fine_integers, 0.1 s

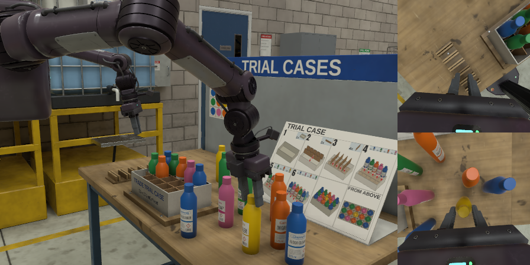R 566 -347 962, 20 3 -98, 14 -99 0, 38. L 488 356 1018, 17 -12 -98, -57 -82 0, 18. Base. Camera 73 -1027 1290, 44 88 -19, 89 -45 1
56649,-34654,96247,-31010,-2210,-3224,3824,48767,35626,101757,29281,-9110,3058,1801,0,0,0

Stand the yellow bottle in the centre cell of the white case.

56601,-34662,96292,-31007,-2196,-3231,3824,48721,35626,101779,29288,-9112,3066,1801,-15,0,2
